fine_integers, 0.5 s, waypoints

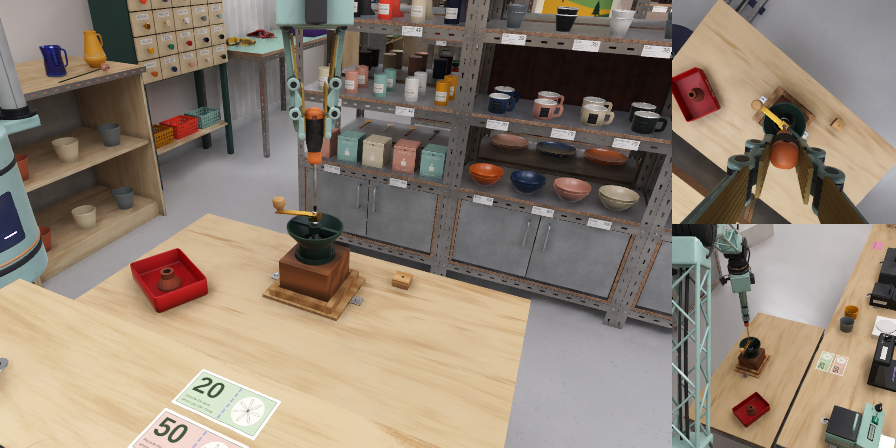R 773 256 1161, 1 0 -100, 84 55 1, 31. Base. Camera 1169 -457 1417, -38 78 -49, 89 45 2
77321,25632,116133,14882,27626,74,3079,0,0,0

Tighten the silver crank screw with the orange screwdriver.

77359,25662,115928,19835,24316,42,2192,-5,-5,-4
